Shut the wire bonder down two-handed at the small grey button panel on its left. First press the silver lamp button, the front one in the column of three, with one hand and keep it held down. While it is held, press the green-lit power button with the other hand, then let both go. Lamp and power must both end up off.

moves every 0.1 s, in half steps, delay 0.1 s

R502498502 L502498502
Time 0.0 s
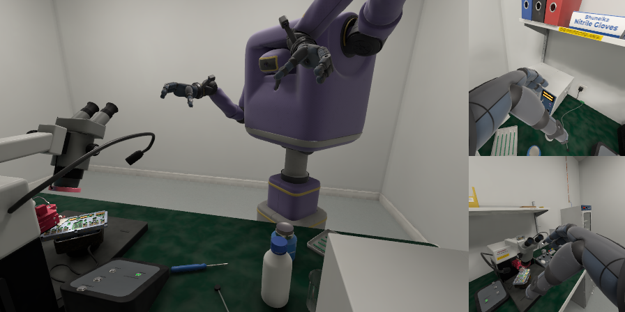C516 R445509462492553416408464486083t517489604i526592607m507592607e509531556 L531491380444566450432499574083t517511604i526408607m507408607e576424373

hold
L500498502500498502500
L500498500501498506500
L498500500502496509500
L496500499503494513500
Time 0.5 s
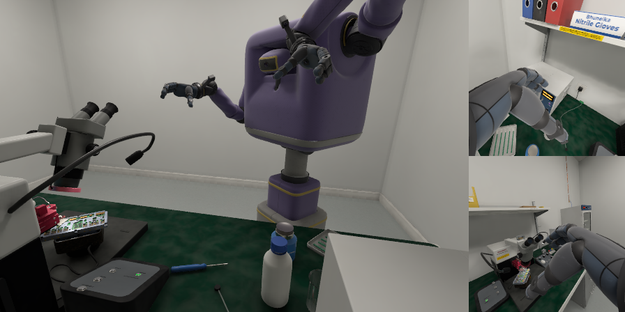C516 R445509462492553416408464486083t517489604i526592607m507592607e509531556 L531491380443564449432496573083t517511604i526408607m507408607e576425373

L494500499503492517500e496502501
L492502498504490519500
L490502498504488521500
L490504498505486526500e492506500
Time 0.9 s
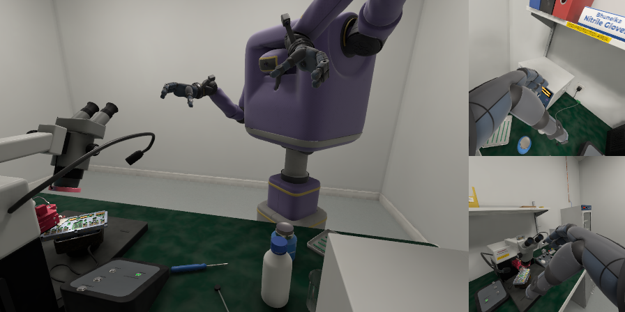C516 R445509462492553416408464486083t517489604i526592607m507592607e509531556 L529492379438558447428485568083t517511604i526408607m507408607e576425373

L489504496506484530500e494504501
L487504495508484532500e496506499
L487506495509482535500e496510497
L487508493509480537500e492510500
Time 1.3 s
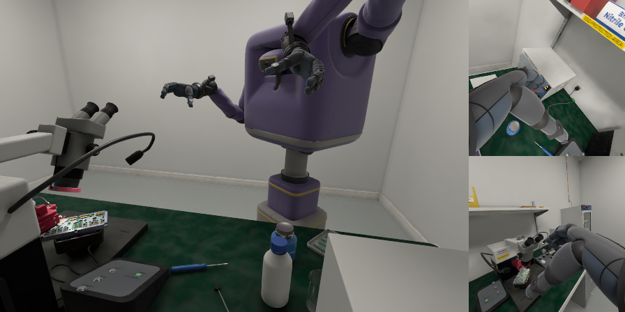C516 R445509462492553416408464486083t517489604i526592607m507592607e509531556 L525493378433546442426465557083t517511604i526408607m507408607e575427373

L487510493510478539500e492510500
L485510493509476543500e493516496
L485512493511474543500e493516496
L485512493513472546500e492514498
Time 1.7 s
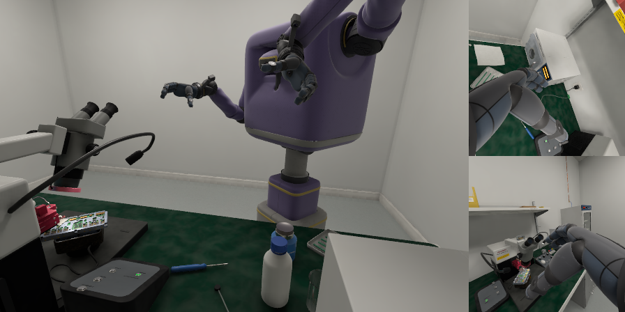C516 R445509462492553416408464486083t517489604i526592607m507592607e509531556 L522496376433530432431440541083t517511604i526408607m507408607e573429372

L485514493515470548500e492514498
L487516493515470548500e492514498
L487518493516468550500e492516498
L487522493516466550500e493518496
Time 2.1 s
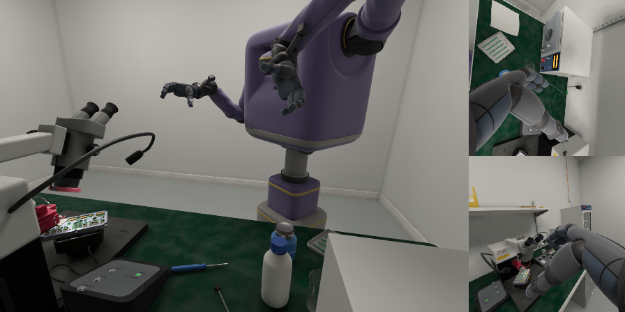C516 R445509462492553416408464486083t517489604i526592607m507592607e509531556 L519499373442516420451415519083t517511604i526408607m507408607e572432372

L485524493516466550500e493518496
L485524493518466551500e495516497
L485526495520464551500e495516497
L487528495520464551500e495520497
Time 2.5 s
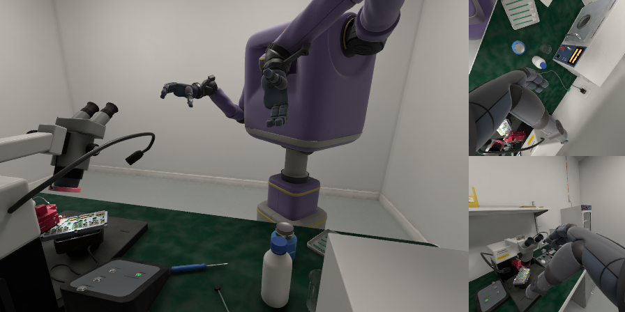C516 R445509462492553416408464486083t517489604i526592607m507592607e509531556 L516505371461508408484401498083t517511604i526408607m507408607e570436371

L484530497522464552500e492518500
L484530497522462552500e492516500
L484532497522462550500e495522497
L484530499522462550500e494518499
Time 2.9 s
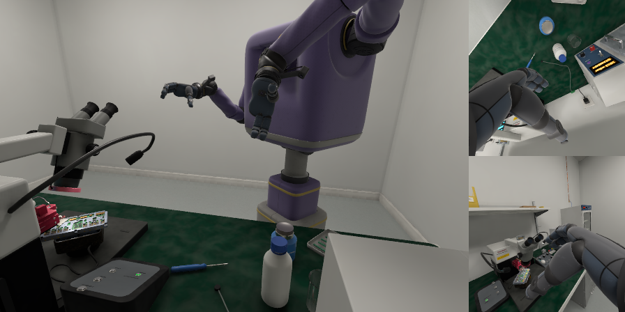C516 R445509462492553416408464486083t517489604i526592607m507592607e509532556 L512512370485513402525405483083t517511604i526408607m507408607e568440371

L484532499523462548500e494520499
L482532500525464548500e494518501
L479530502525464546500e496514499
L479530502523464546500e494522499
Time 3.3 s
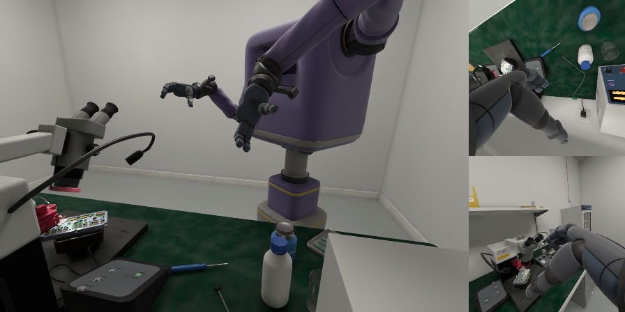C516 R445509462492553416408464486083t517489604i526592607m507592607e509532556 L509520369505529404562424481083t517511604i526408607m507408607e567444370

Re500494500 L479530502524466544500e496520499
L481530502524466542500e496516499
L481530504524468540500e494516499
L477522503524468540500e496516501
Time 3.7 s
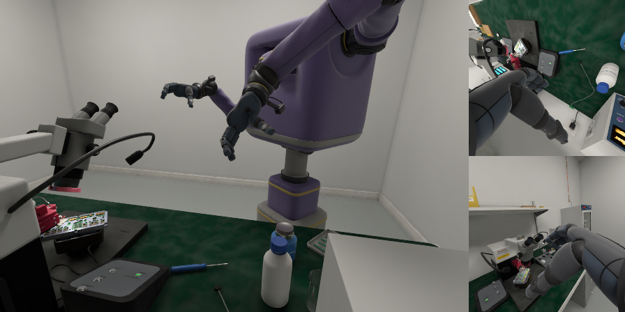C516 R445509462492554416408464486083t517489604i526592607m507592607e509531556 L504528370518549415586451489083t517511604i526408607m507408607e566448370

L481524502523470535500e498518500
L483522503522472533500e498516500
L483520503522472531500e496516501
L483518503521474529500e496516501
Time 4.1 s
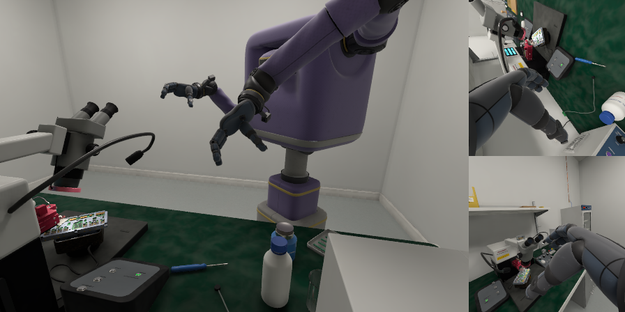C516 R445509462492553416408464486083t517489604i526592607m507592607e509531556 L500533370520566427596473502083t517511604i526408607m507408607e566452370

L483514503519476528500e500514500
L485516503519478526500e500514500
L487512501517480524500e500510500
L489514502516482520500e493512503
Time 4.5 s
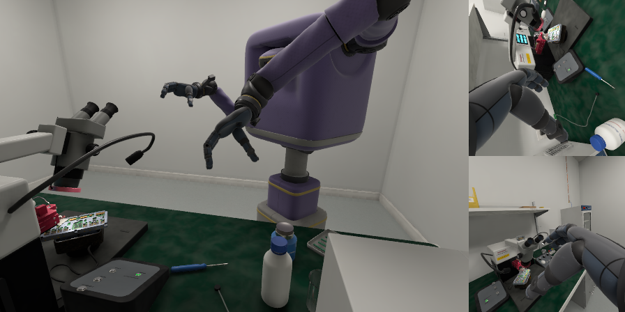C516 R445509462492553416408464486083t517489604i526592607m507592607e509531556 L496538371517581444598494520083t517511604i526408607m507408607e565455370

L487508501514484519500e493508503
L489506502513486517500e500510500
L492504500511486515500e500508500
L496504501510488512500e498506502
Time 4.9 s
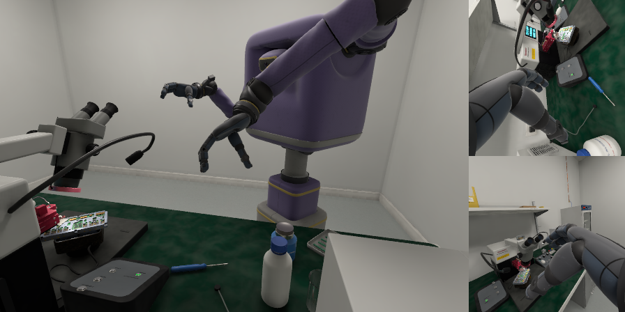C516 R444509462492553416408464486083t517489604i526592607m507592607e509532556 L493541372512588455595504532083t517511604i526408607m507408607e565457370

L496504501506492509500
L496502501505494507500
L500502502505496505500
hold
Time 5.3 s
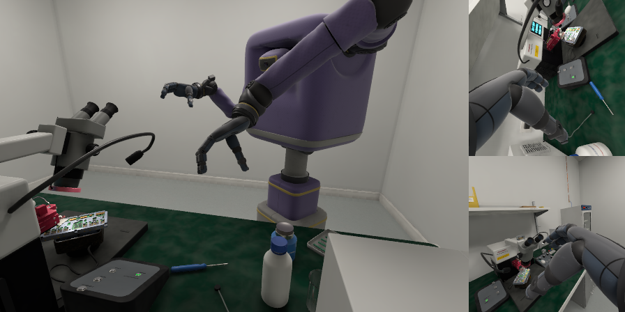C516 R445509462492553416408464486083t517489604i526592607m507592607e509531556 L491542372509591460592508538083t517511604i526408607m507408607e565458371

hold
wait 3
L502494502
hold
L504496503
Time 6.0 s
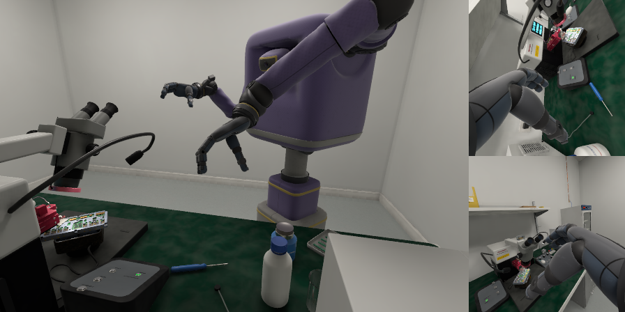C516 R445509462492553416408464486083t517489604i526592607m507592607e509531556 L491542372508592461592508538083t517511604i526408607m507408607e566458370

hold
hold
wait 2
R502496502
Re495508495 Le496498501
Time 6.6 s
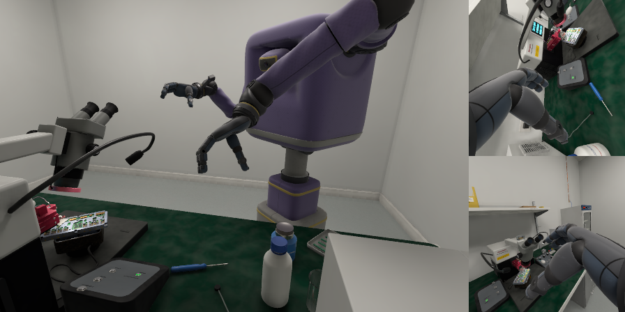C516 R445509462492553416408464486083t517489604i526592607m507592607e509531556 L492542372508592461592508538083t517511604i526408607m507408607e566458370

L502496502
Re491512494 Le498504500
Re489514494 Le500506498
Re489516494 Le500508498
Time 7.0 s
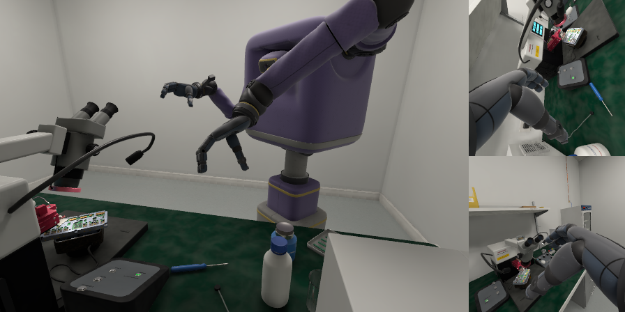C516 R445509462492553416408464486083t517489604i526592607m507592607e508533555 L492542372508592461592508538083t517511604i526408607m507408607e565458370

Re489516492 Le502508498
Re488518491 Le503510496
Re486520491 Le503510496
Re484522490 Le503510496
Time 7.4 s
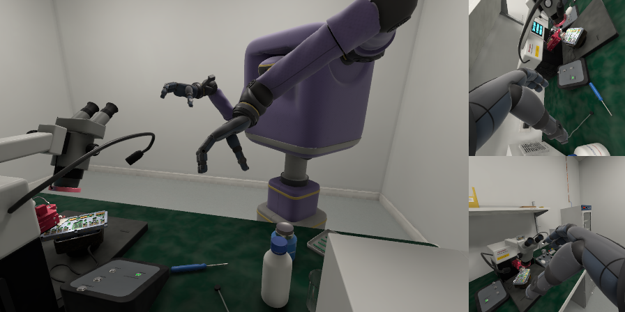C516 R445509462492553416408464486083t517489604i526592607m507592607e506537554 L492542372508592461592508538083t517511604i526408607m507408607e566460369

R502496502e482524488 L502496500500498500500e503512496
Re480524488 Le503512496
Re479526485 Le505512495
Re477528485 Le505514495
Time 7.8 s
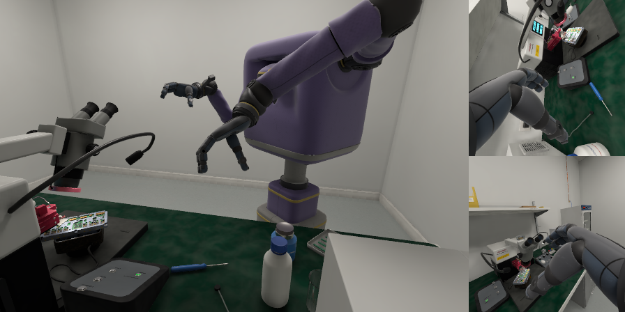C516 R445509462492554416408464486083t517489604i526592607m507592607e503542552 L492542372508592461592508539083t517511604i526408607m507408607e568462368

Re475528483 L502496502e505516495
Re473528482 Le505516495
R504496501e472530480 Le507518495
Re470530477 Le507518495
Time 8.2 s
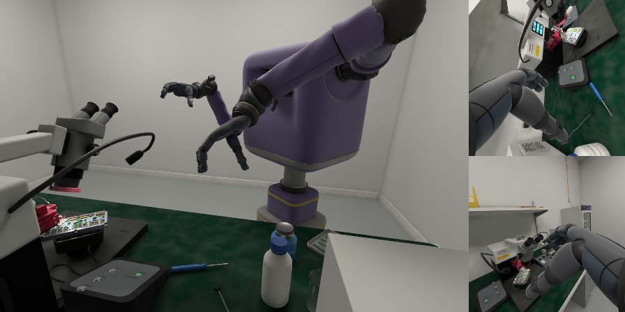C516 R445509462492554416408464486083t517489604i526592607m507592607e498548548 L492542372508592461592508539083t517511604i526408607m507408607e569465367

Re468530477 Le507518495
R502496502e466528477 Le507520495
Re464528476 L502496502e507522495
Re465526474 Le505522495
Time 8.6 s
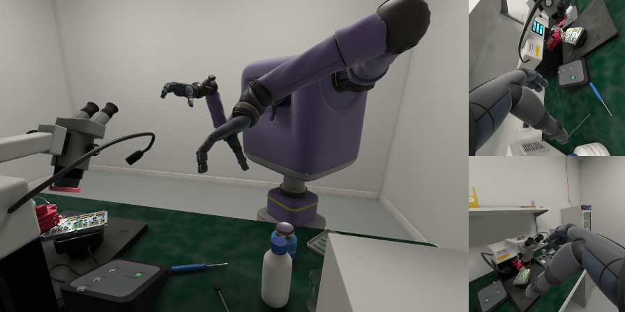C516 R445509462492553416408464486083t517489604i526592607m507592607e491555543 L492542372508592461592508539083t517511604i526408607m507408607e571470366

Re465524474 Le505522495
Re465522474 L502496502e505522495
Re465522474 Le505522495
Re465520472 Le505522497
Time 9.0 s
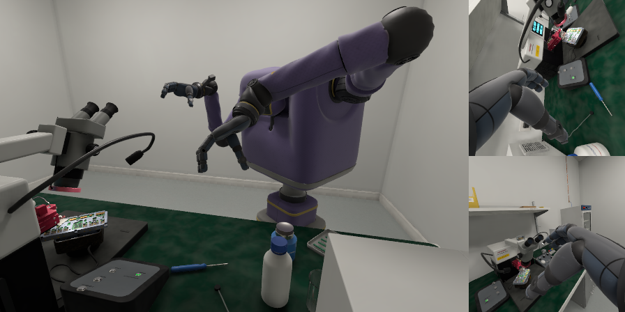C516 R445509462492553416408464486083t517489604i526592607m507592607e484560538 L492541372508592461592508539083t517511604i526408607m507408607e573474365

R502498502e463518472 Le505522497
Re461518471 Le503522496
Re461516469 Le503524496
Re461514469 Le503524496
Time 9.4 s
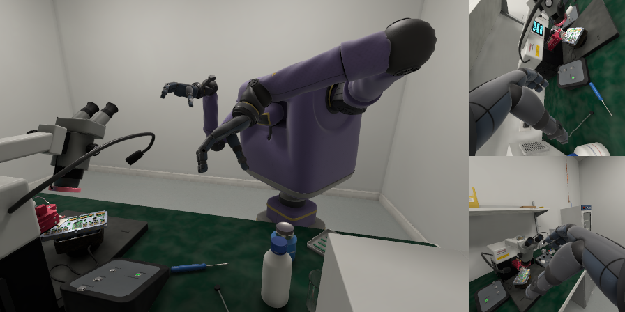C516 R445509462492554416408464486083t517489604i526592607m507592607e476564532 L491541372508591460592509539083t517511604i526408607m507408607e574479364

Re461512469 Le503524496
Re461510469 L504498503e503526496
Re461508469 Le503526496
Re463508470 Le501526496
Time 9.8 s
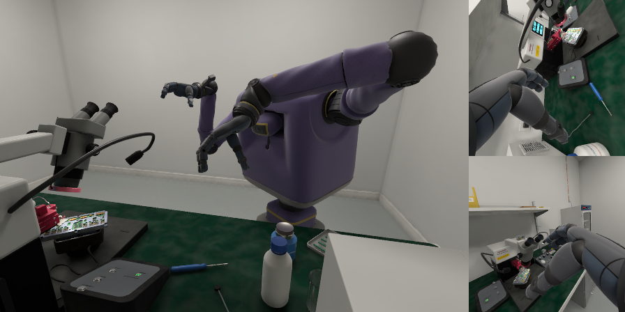C516 R445509462492554416408464486083t517489604i526592607m507592607e467566525 L492541372508591460592509539083t517511604i526408607m507408607e575484363

R502498502e465506470 Le501526496
Re465504470 Le499526496
Re465502470 Le499528496
Re465500470 Le499528496
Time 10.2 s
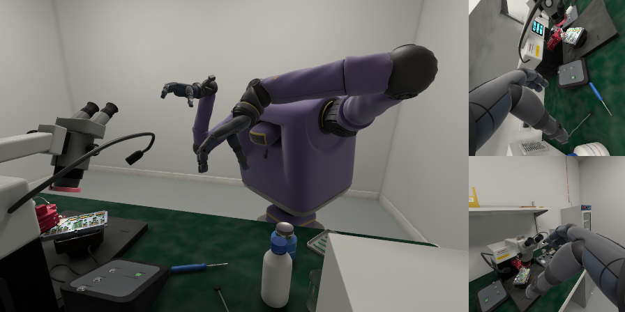C516 R445509462492554416408464486083t517489604i526592607m507592607e459567518 L492541372508591460592509539083t517511604i526408607m507408607e576490362

Re467500471 Le499528496
R504498503e469500471 Le496526497
Re462494488 Le496526497
Re448486514 L502498502e497528495
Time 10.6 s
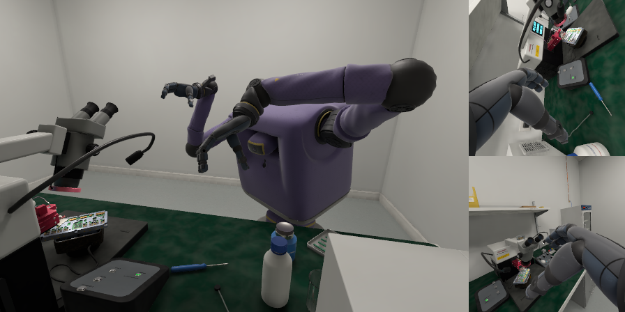C516 R445509462492554416408464486083t517489604i526592607m507592607e452567511 L492541372508591460592508539083t517511604i526408607m507408607e576496361

Re442480531 Le495530495
R502498502e447480530 Le495530495
Re454482523 Le495530497
Re461484519 Le493530496
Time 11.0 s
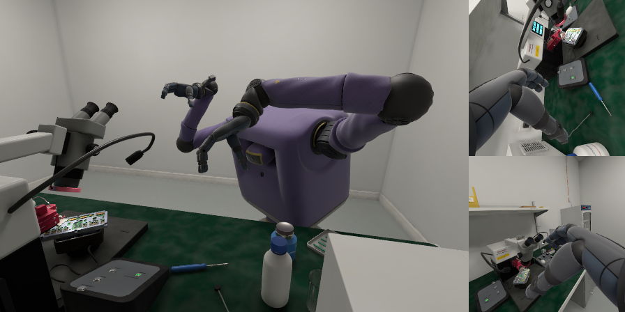C516 R445509462492554416408464486083t517489604i526592607m507592607e440562515 L492541372508591460592509539083t517511604i526408607m507408607e576502360

R502498502e466486515 L502498502e493528496
Re471488510 Le493528496
Re476490509 Le493526496
R502498500e480492508 Le493522496
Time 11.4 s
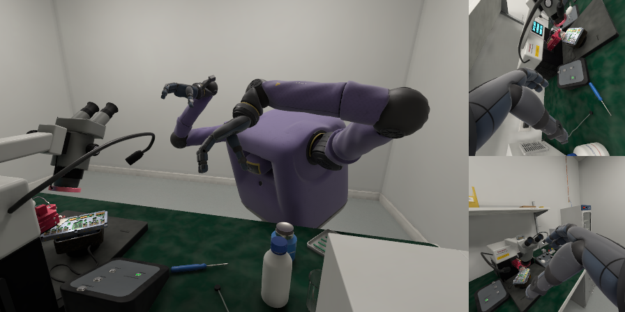C516 R445509462492554416408464486083t517489604i526592607m507592607e433557518 L492542372508591460592509539083t517511604i526408607m507408607e575508359

Re484496509 Le492520498
Re486498507 Le493518496
Re489498506 Le492518498
Re491500506 L502500502e492516498
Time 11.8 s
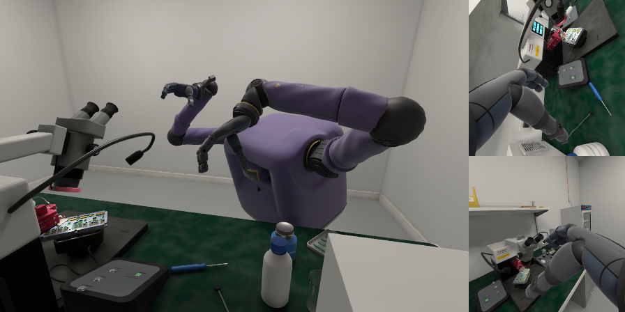C516 R445509462492554416408464486083t517489604i526592607m507592607e429554519 L492541372508591460592509539083t517511604i526408607m507408607e575512359

Re493502505 Le492514498
R502498502e493504505 Le492512498
Re493506503
R502500500
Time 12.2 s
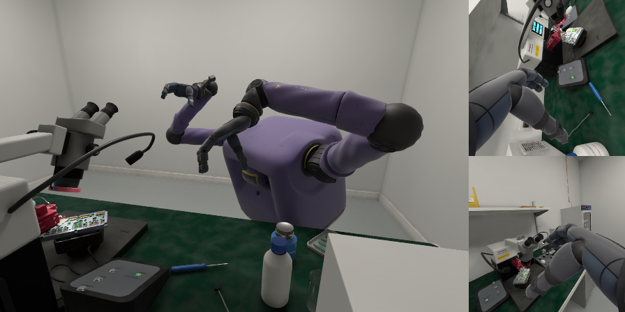C516 R445509462492553416408464486083t517489604i526592607m507592607e427553520 L492542372508591460592508539083t517511604i526408607m507408607e574515358

Re495506503 Le494508499
L502500500
hold
hold
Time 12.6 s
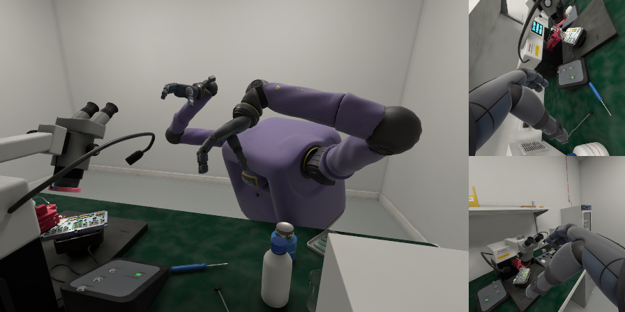C516 R445509462492554416408464486083t517489604i526592607m507592607e426553520 L492542372508591460592508539083t517511604i526408607m507408607e573516358

L502498502
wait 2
Rt500501500
Rt502510502
Rt503518503
Rt504531503
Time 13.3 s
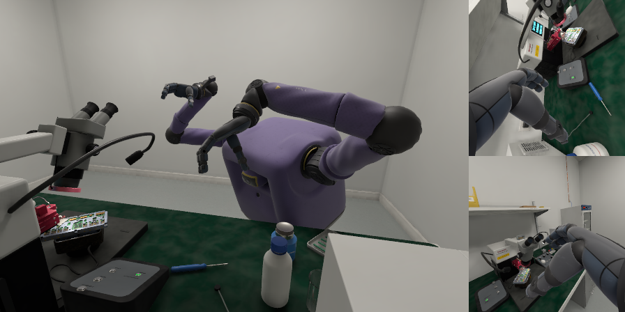C516 R445509462492554416408464486083t517491605i526592607m507592607e426553520 L492542372508591460592509539083t517511604i526408607m507408607e573516358

Rt504532500
Rt504533495
Rt504532490
Rt504530486
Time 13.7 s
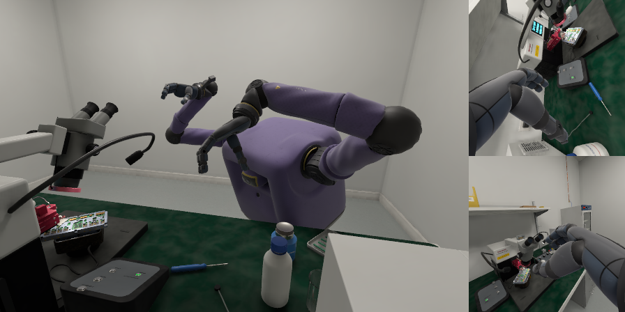C516 R445509462492554416408464486051t522525607i526592607m507592607e426553520 L492542372508591460592509539083t517511604i526408607m507408607e573516358

Rt504527482
Rt504524479
Rt503518480
hold
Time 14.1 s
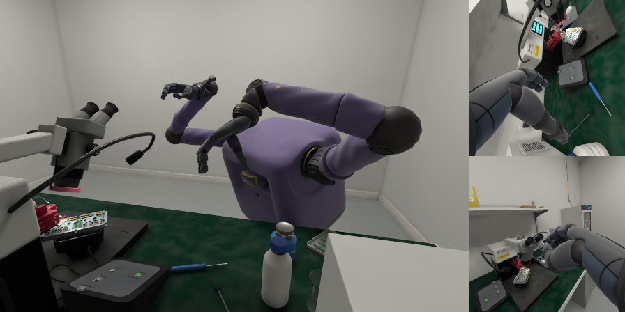C516 R445509462492554416408464486017t526559589i526592607m507592607e426553520 L492542372508591460592509539083t517511604i526408607m507408607e573516358

hold
Rt499501498
Rt497500499
R504496503t497500500
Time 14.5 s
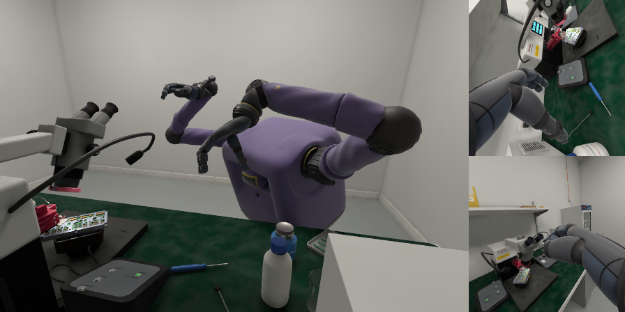C516 R445509462492554416408464486007t528570575i526592607m507592607e426553520 L492542372508591460592508539083t517511604i526408607m507408607e573516358

hold
Rt499500499
hold
hold
R502516490503496505500e496516520 L496504499
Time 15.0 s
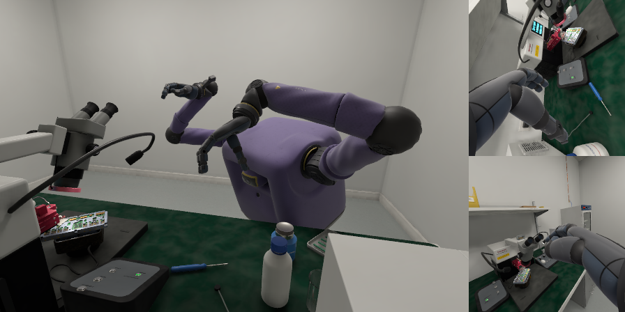C516 R445509462492554416408464486007t525569575i526592607m507592607e426552520 L492542372508591460592509539083t517511604i526408607m507408607e573516358

R501538476508490510500t500499500e494528540 L493514496e486516491
R498558461511486515500t500499501e496536550 L487522495e478524487
R500568451512482519500e498548538 L483524492
R501578445516480522500t500501499 L481528494
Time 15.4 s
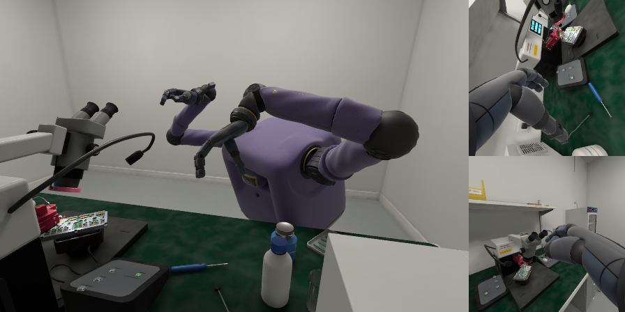C516 R445517457493557418411459478007t525569574i526592607m507592607e426556527 L490545371508591460592508539083t517511604i526408607m507408607e571519357

R500584441518480522500t500501500 L479530494
R501586437518478522500 L479532492
R501584435516478522500 L481530492
R500580433516480522500t500500499 L481530494
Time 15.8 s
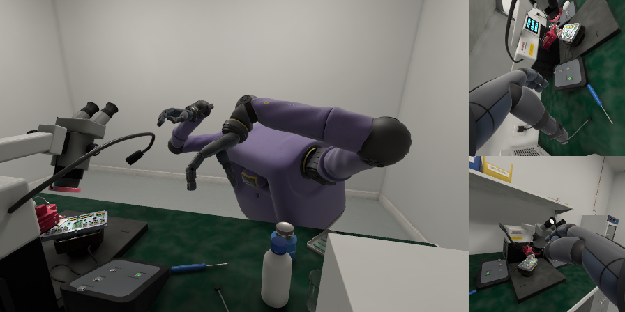C516 R444536444495566425424449459007t525569575i526592607m507592607e426569529 L485552369508591460592508539083t517511604i526408607m507408607e568522355

R500580431518480522500 L479530494
R497578428518478522500 L479532494
R495576425516478522500e508526479 L479532494
R496574423516480522500t500499501e508518473 L479532494
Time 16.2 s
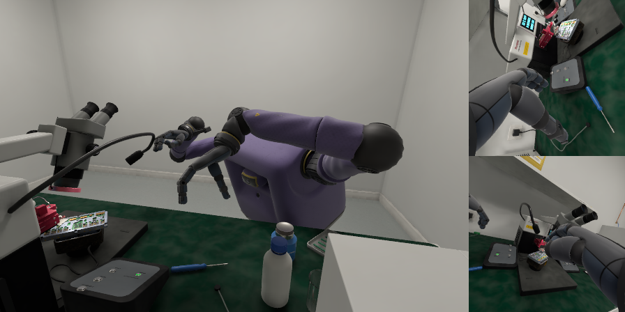C516 R444554429495575434441444441007t525569574i526592607m507592607e428578525 L480559367508591460592508539083t517511604i526408607m507408607e564524354

R494570421516480522500 L479532492
R493566417516480522500t500500499 L477534491
R489562414516480522500t500501500 L476536489
R485556413514482519500 L476536489e476516499
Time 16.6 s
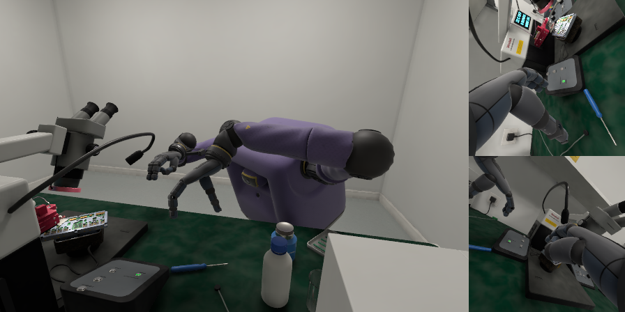C516 R442571411492582443461445427008t525569574i526592607m507592607e430581517 L475567365508591460592508539083t517511604i526408607m507408607e560528354

R484552411514482519500 L476536487e478514499
R481546406514482519500 L474538486e476516499
R479540404513484517500t500500499 L475538484
R478532410511486515500t500499500 L477536485
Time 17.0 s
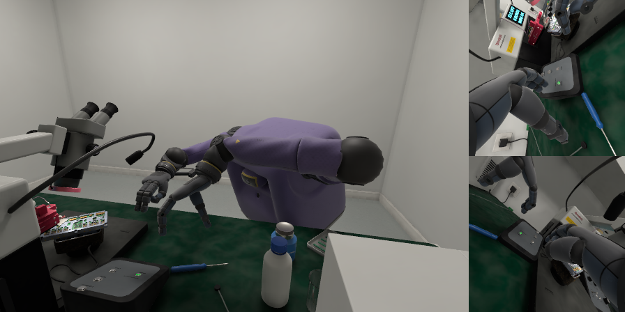C516 R438583391487586451480449416007t525570574i526592607m507592607e434578503 L469576362508591460592508539083t517511604i526408607m507408607e555531353

R479526422508488512500t500499501 L481532486
R482516437506492509500t499499501 L484524490
R487510454505496507500 L487518493
R493500476501498504500t500500499 L495508497
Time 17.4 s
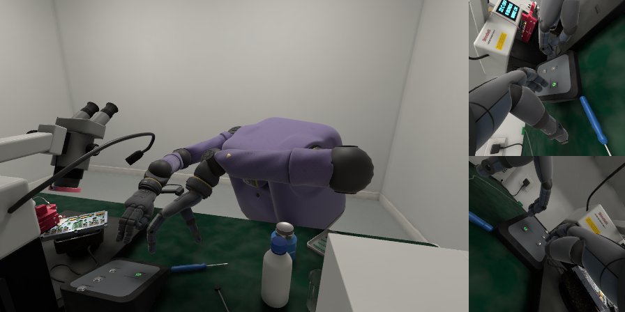C516 R433590373483588456492455411007t525569575i526592607m507592607e441572487 L464584359508591461592508539083t517511604i526408607m507408607e552534353

Rt501501500
hold
Rt500501500
hold
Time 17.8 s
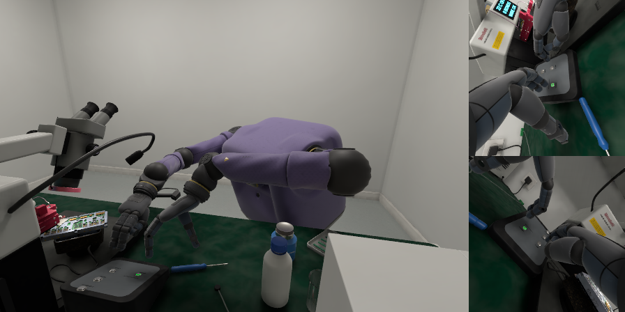C516 R432591370481588457494455411007t525569575i526592607m507592607e443571484 L464585358508591460592508539083t517511604i526408607m507408607e551535353

hold
R502504492t499499500 L496502499
R501512484t499499501 L493510494
R502516482t499498501e517496477 L491514492
R501516484t500498502e515490479 L491512492
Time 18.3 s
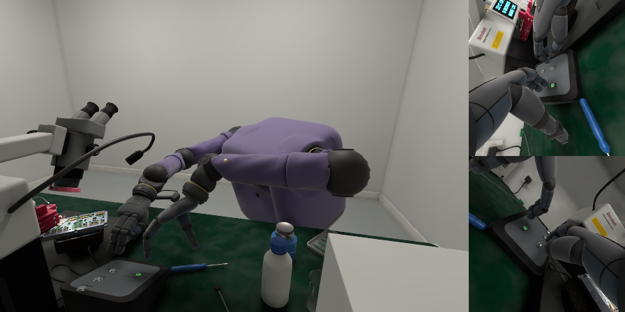C516 R432592368482588457494455411007t525569575i526592607m507592607e444571482 L463586357508592461592509539083t517511604i526408607m507408607e551536353

R500516488t500498502e514490481 L493510494
R500522492e513494484 L495508495
R500526498t501501498e511498488 L495506497
R502524500t501502498e508504491 L495506497
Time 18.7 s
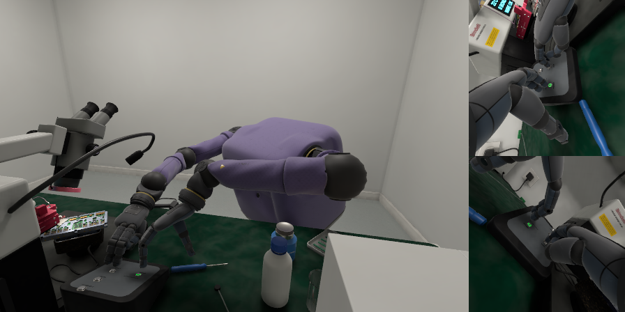C516 R432597364481588457494455411009t524567577i526592607m507592607e447569479 L461589355508592461592509539083t517511604i526408607m507408607e549538353

R502516502
hold
R502512502504500499500t500501499
hold
